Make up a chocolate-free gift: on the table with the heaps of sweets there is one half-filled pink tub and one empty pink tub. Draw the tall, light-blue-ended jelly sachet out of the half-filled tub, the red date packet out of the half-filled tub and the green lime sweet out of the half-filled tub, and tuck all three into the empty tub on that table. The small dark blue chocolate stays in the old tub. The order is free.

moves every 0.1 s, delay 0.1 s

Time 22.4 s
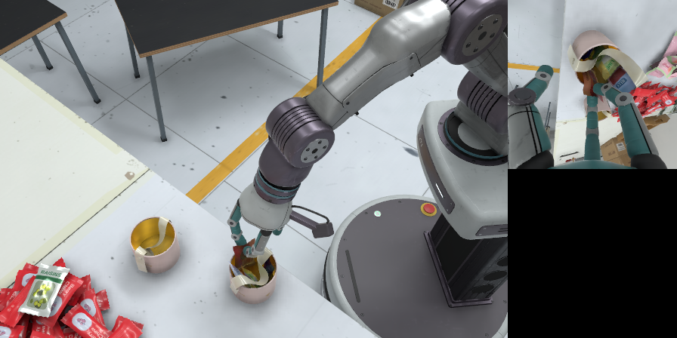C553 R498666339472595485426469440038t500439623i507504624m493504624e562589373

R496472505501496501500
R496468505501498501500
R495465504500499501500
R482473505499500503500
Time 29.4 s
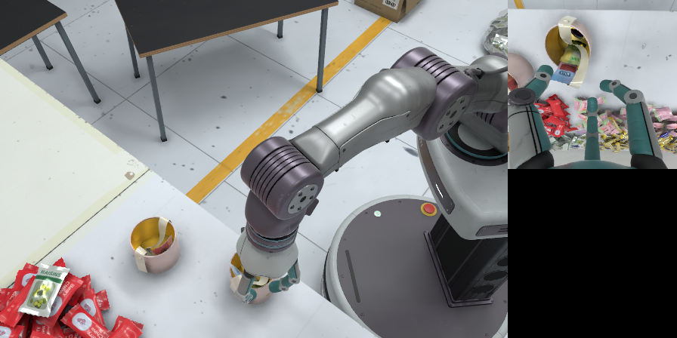C553 R503661320492600494538498408052t500439623i516509624m484509624e554607358

R500514507502484500500
R499513507502483500500
R497511508502483499500
R496508509502485499500
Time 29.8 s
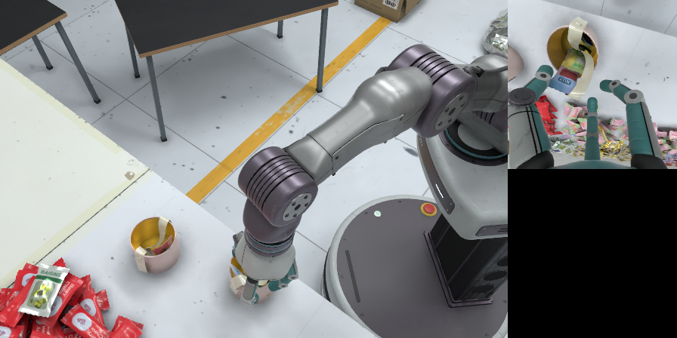C553 R503667322494600496558500419052t500439623i516509624m484509624e553608358

R496505509501489499500
R497502506501494500500
R499500503500497500500
hold
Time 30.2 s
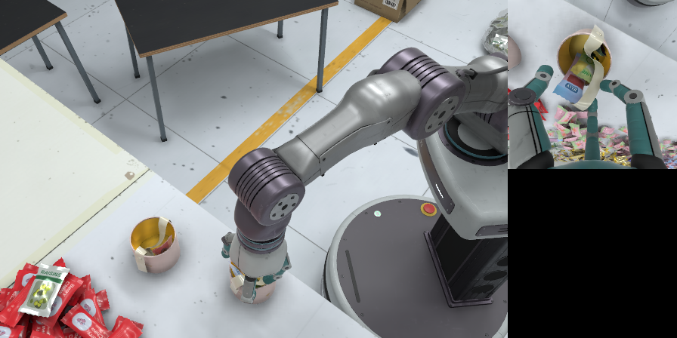C553 R501669325496600497569501428052t500439623i516509624m484509624e551609359

hold
Ri497498500m503498500
hold
hold
Ri497498500m503498500
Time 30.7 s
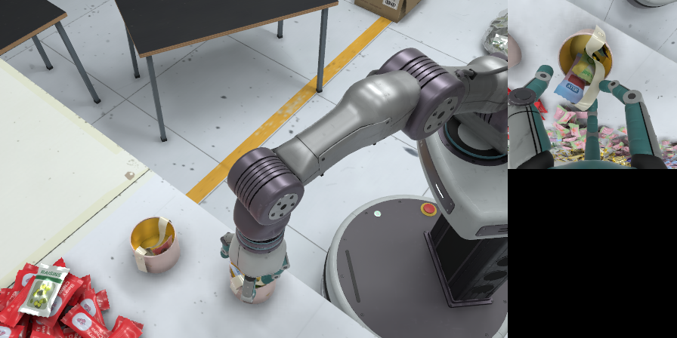C553 R501669325495600497569501428048t500439623i514508624m486508624e551609359

hold
Ri497498500m503498500
hold
Ri497498500m503498500
hold
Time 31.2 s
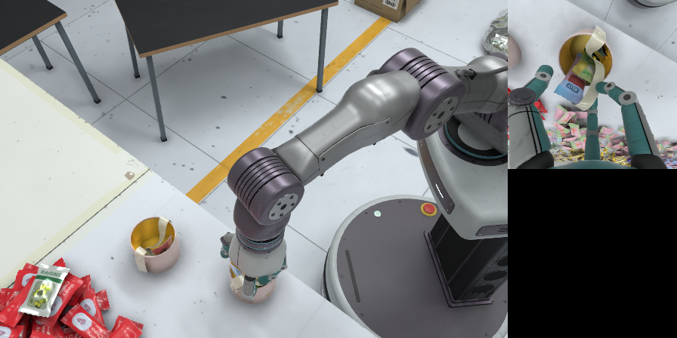C553 R501669325495600497569501428043t500439623i510506624m490506624e551609359

Ri497498500m503498500
Ri497498499m503498499
hold
hold
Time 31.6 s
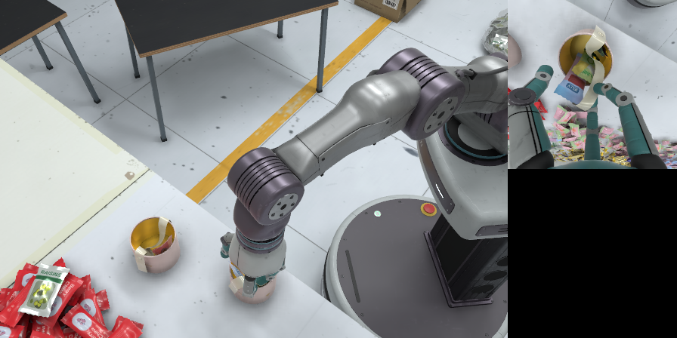C553 R501669325495600497569501428038t500439623i507504623m493504623e551609359

hold
hold
hold
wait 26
R502496497499507500500
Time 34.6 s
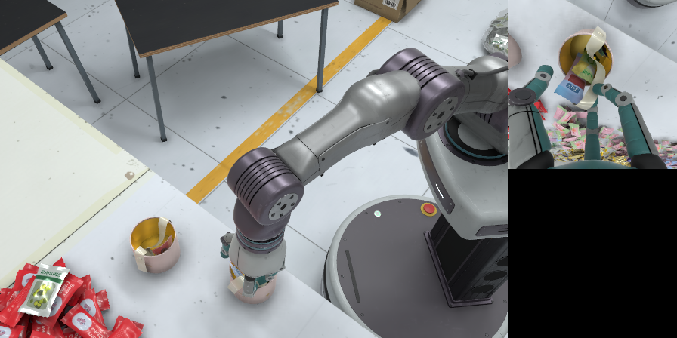C553 R501669325495600497569501428038t500439623i507504623m493504623e551609359

R504493494499513500500
R506493492499517499500
R507496493499519499500
R509502495499518499500
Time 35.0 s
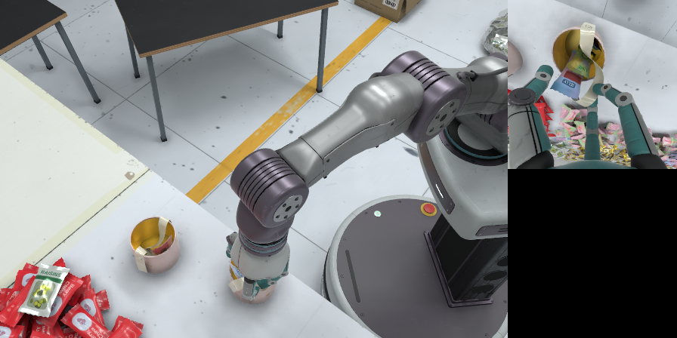C553 R502667322495600497555500416038t500439623i507504623m493504623e552610357

R509505497499515499500
R507504499499509499500
hold
R501499501500500500500
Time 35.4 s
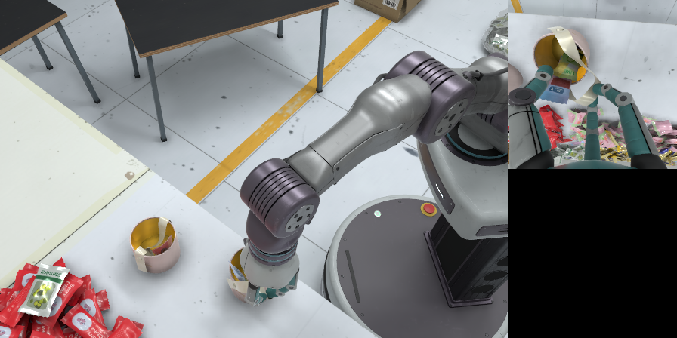C553 R505669321496600497538499408038t500439623i507504623m493504623e554608357

hold
hold
Ri503502500m497502500
hold
hold
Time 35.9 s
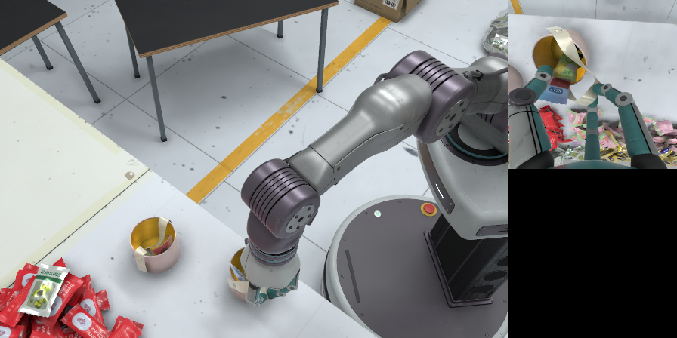C553 R505669320496600497539499408039t500439623i508504623m492504623e554608357

Ri503502500m497502500
hold
Ri503502500m497502500
Ri503502500
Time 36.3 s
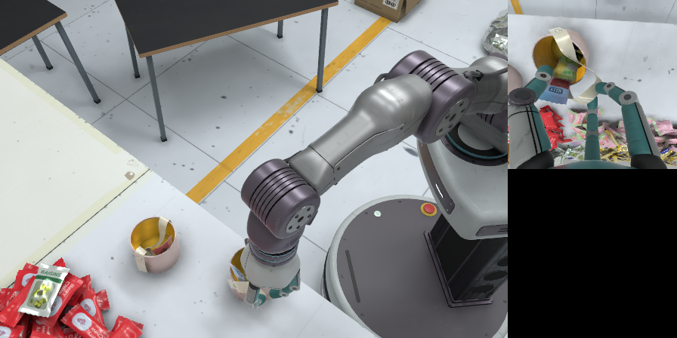C553 R505669320496600497539499408044t500439623i511506623m489506623e554608357

Rm497502500
Rm497502500
Rm497502500
Rm496502500
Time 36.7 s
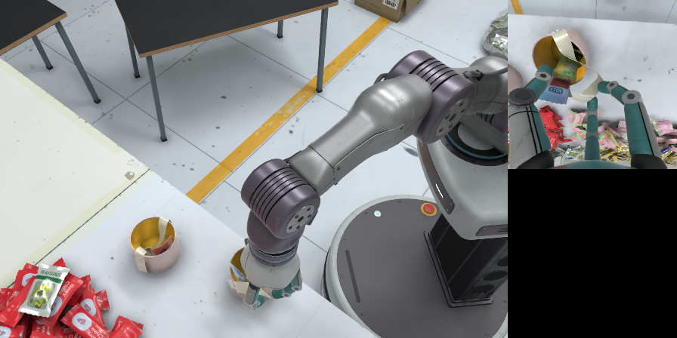C553 R505669320496600497539499408049t500439623i513508623m486508623e554608357

Rm496502501
Rm496503501
R502496499499502501500m496503501
R504492497497503502500m496502500
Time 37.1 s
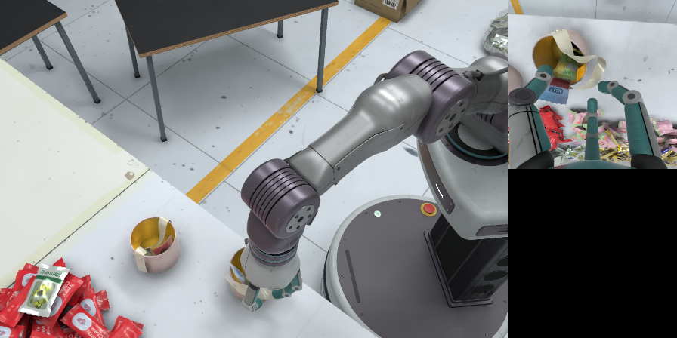C553 R505669320496600497539499408052t500439623i514508623m481511624e554608357

R503484499495506505500m496502500
R501477504492510508500m496502500
R496480513490512510500m496503500
R492489522490512511500m495503500
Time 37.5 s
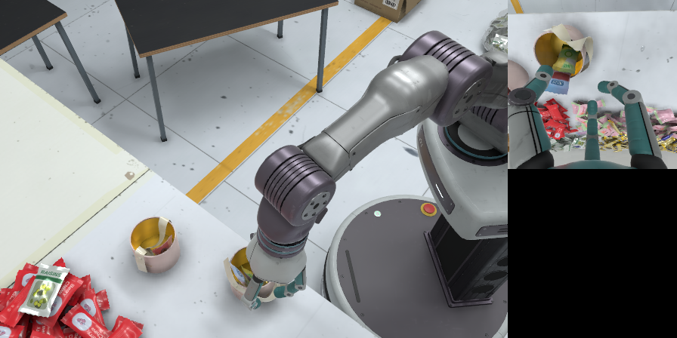C553 R505662320486598490529494404055t500439623i514508623m477513624e560597362

R488498527490511511500m495503500
R487502527491511510500m495503500
R489503523493508508500m495503500
R492502518496506505500m495503500
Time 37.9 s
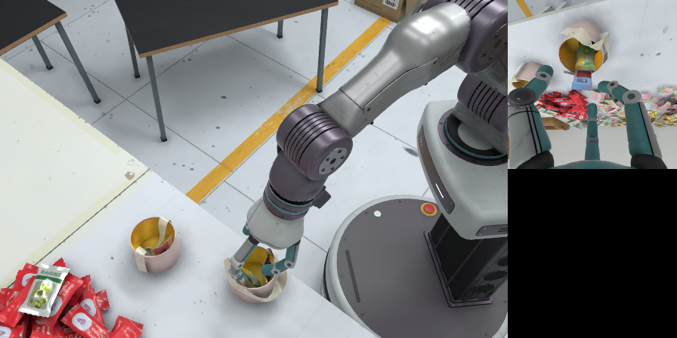C553 R500661330469593480515484402060t500439623i514508623m471517624e564588371

R495501511498503503500m495503500
Rm495503500
Rm495503500
Rm496502499
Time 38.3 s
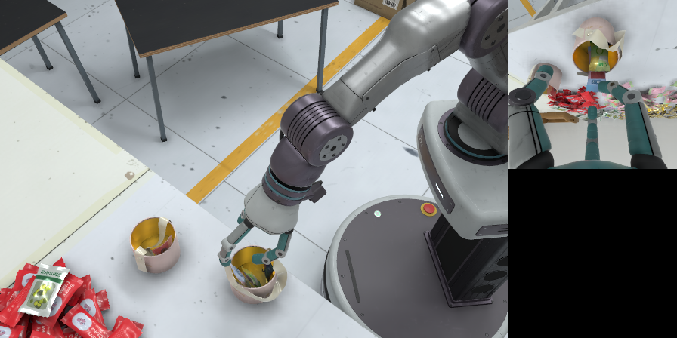C553 R499662333465591479512482402064t500439623i514508623m466520624e565587372

R500499502m497502499
hold
R500501502
R501506501
